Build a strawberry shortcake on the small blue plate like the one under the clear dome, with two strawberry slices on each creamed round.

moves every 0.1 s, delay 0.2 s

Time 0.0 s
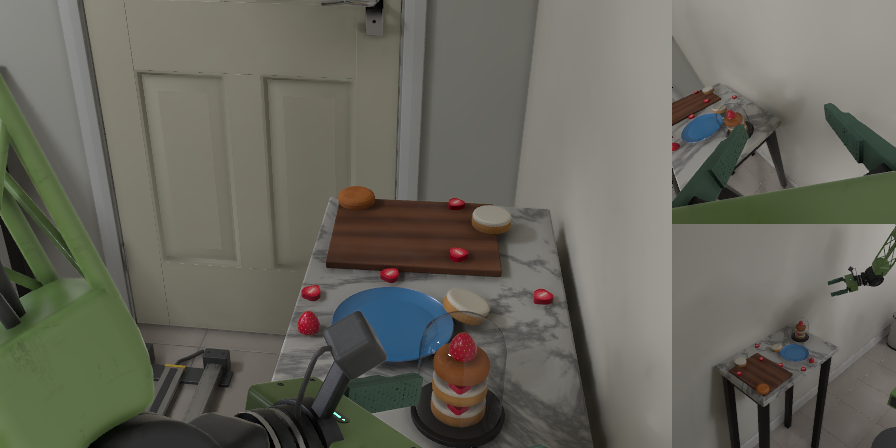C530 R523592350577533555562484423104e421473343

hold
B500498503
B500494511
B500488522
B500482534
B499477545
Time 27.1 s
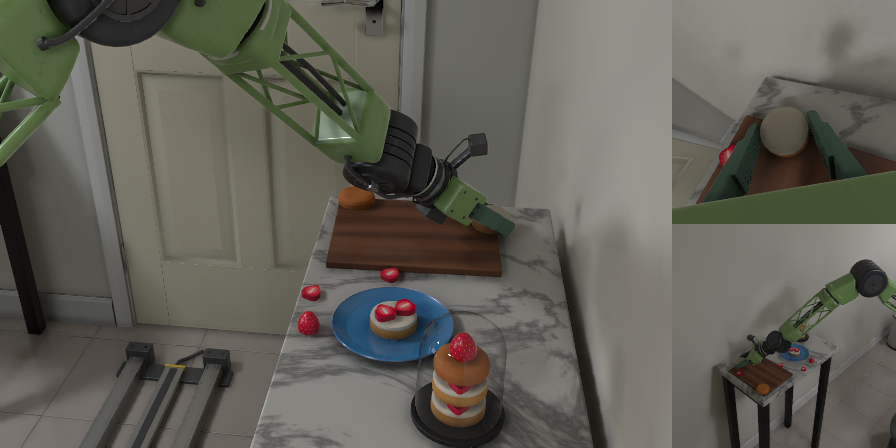C530 R558643507572561534543500410058e447531423

hold
hold
hold
R499494498
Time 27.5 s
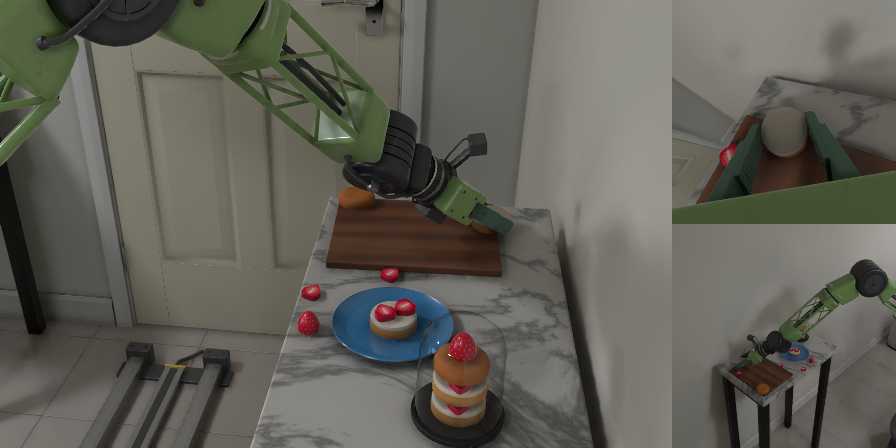C530 R558642507572561534543500410053e447531423

R497488495
R491482487
R484480479500501500500
R478479469
R473484463500501500500
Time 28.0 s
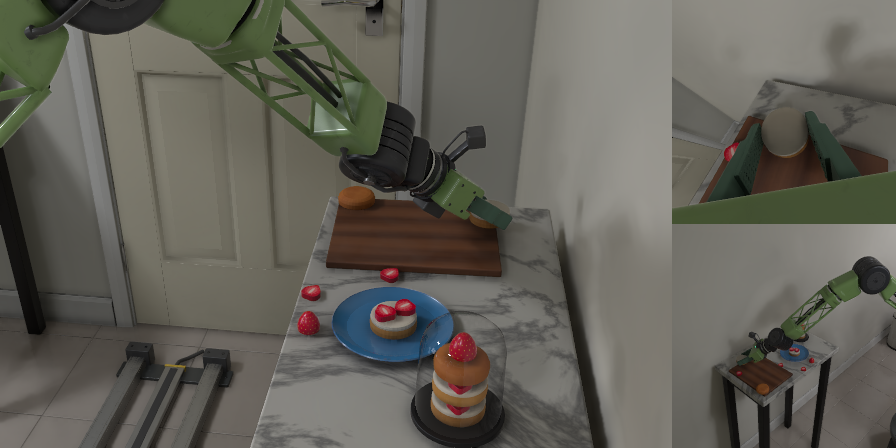C530 R556638504572561534543500410053e445527421

R471489459500501500500
R470490458500501500500
R470493458500502500500
R471495458
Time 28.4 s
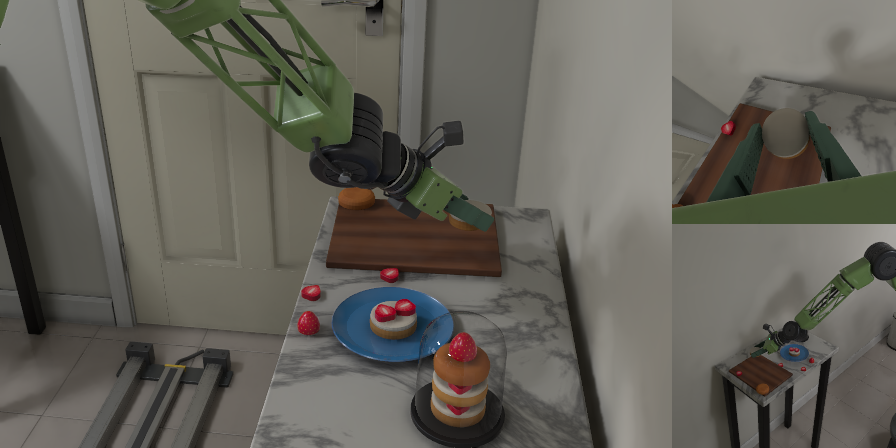C530 R546631489573560534542500409053e438513411

R470497457500501501500
R470498456500502501500
R471500459
R473503462
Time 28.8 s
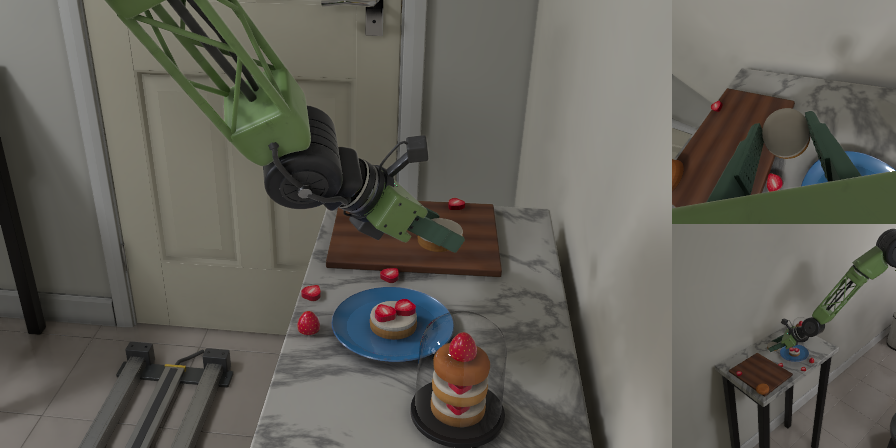C530 R533628470573560533540500409053e432501401

R477506466
R481507472499501500500
R487509482
R492508490
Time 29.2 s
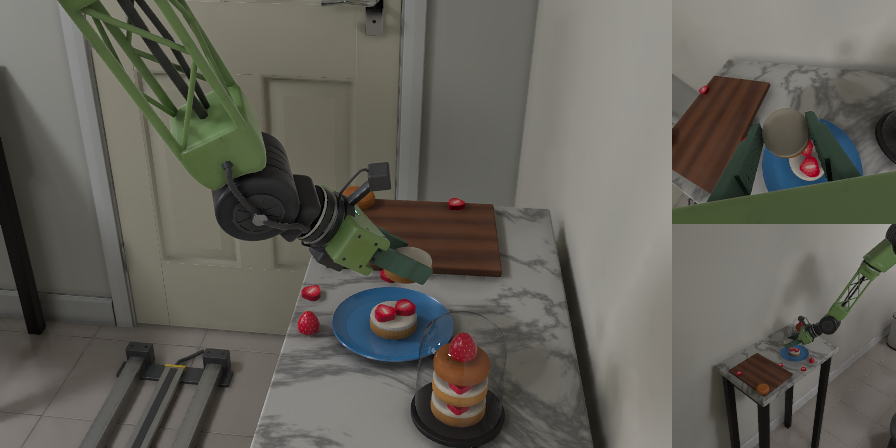C530 R522629453574560532539501408053e427494393

R497505496
hold
hold
R500506500
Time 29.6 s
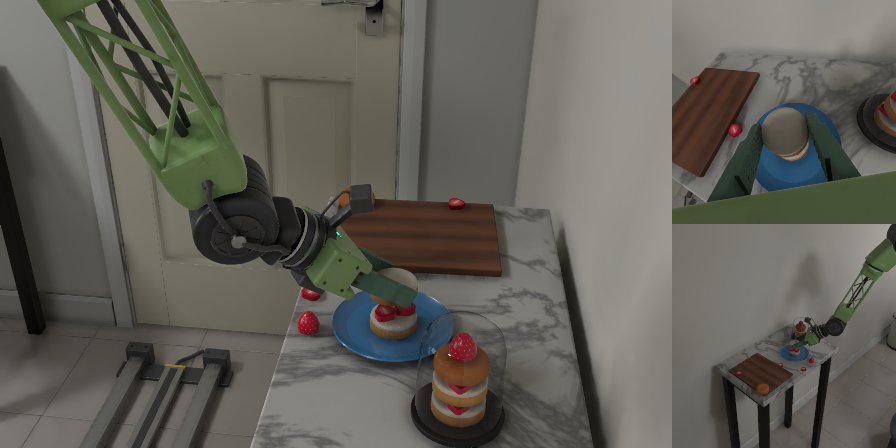C530 R519632448574560531539500408053e427493392

R500511500
R501512500
R501510500
R500507500
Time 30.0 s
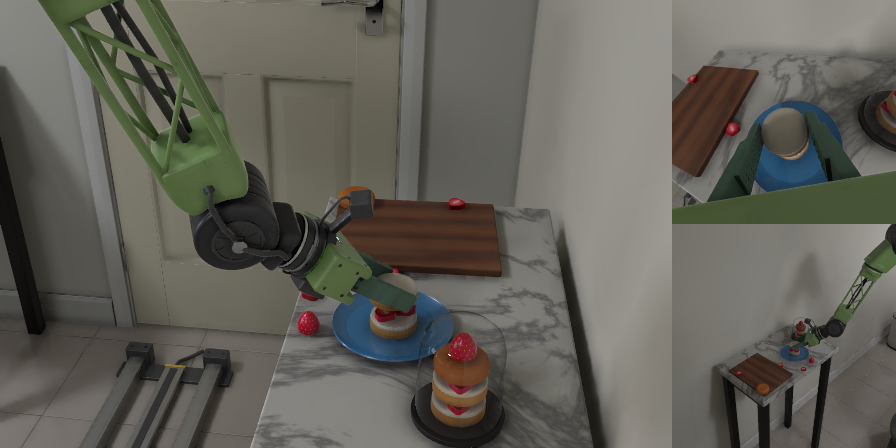C530 R519634448574560531539500408053e429495393

R500504500500500500514
R500501500
hold
hold
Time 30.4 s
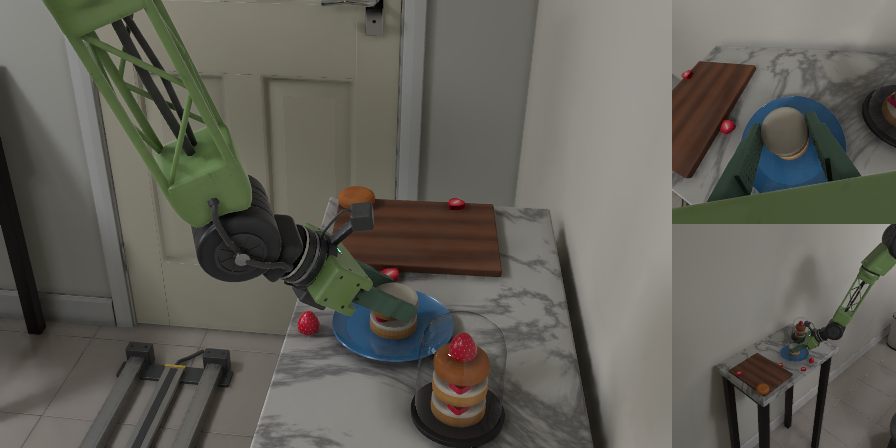C530 R519637448574560531539500408054e430497395

hold
hold
R498495500
R496488500
R493479500
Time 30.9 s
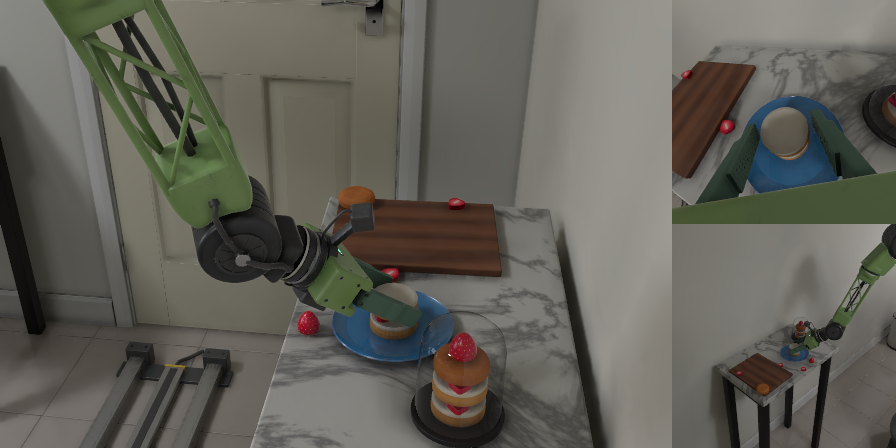C530 R519637448574560531539500408067e431497395

R489473502500500501469
R479472509500499502500
R471477516
R467492523499498502500
